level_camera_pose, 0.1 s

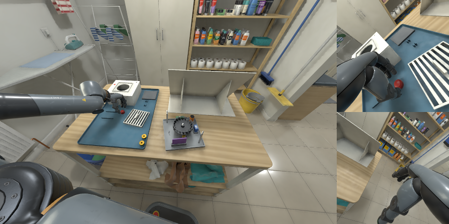R 488 140 133, 0 100 1, 25 -1 97, 96, tips 17 -13 122, 29 106 123, 6 107 125, -18 107 121. L -286 468 493, 0 100 0, -21 0 -98, 36, tips 17 -21 123, 26 -73 125, 6 -73 125, -13 -40 67. Base. Head 15 45. Camera 512, 0 71 70, 100 0 0
R622535283500600501525499597096t500500500i500500500m500500500r500500500 L429617373500600500479500402036t500500500i500500500m500500500r500500500 B500500500 E500500

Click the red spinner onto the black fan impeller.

L429621373500600500479500402036t500501500m500499500
